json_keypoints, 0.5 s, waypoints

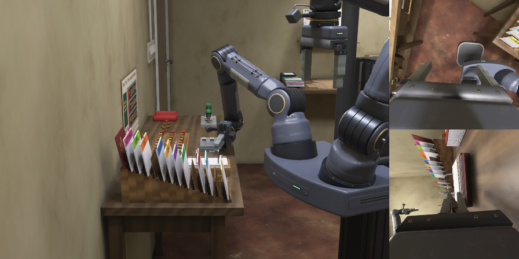R 230 -426 69, 66 72 -21, -9 -20 -98, 13. L 302 325 444, 0 0 -100, 0 -100 0, 110. Base. Camera 981 1258 619, -35 -90 -25, -93 37 -1
{"right": {"points": [149.9, -512.0, 94.3, 231.2, -422.6, 85.4, 228.2, -429.2, 53.3]}, "left": {"points": [302.6, 325.3, 563.8, 302.3, 260.4, 443.8, 302.4, 390.4, 443.8]}, "base": [0.0, 0.0, 0.000]}

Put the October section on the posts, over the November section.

{"right": {"points": [260.6, -471.4, 182.2, 300.3, -363.4, 144.3, 307.6, -380.6, 117.2]}, "left": {"points": [302.8, 325.5, 563.7, 302.6, 260.5, 443.8, 302.6, 390.5, 443.7]}}
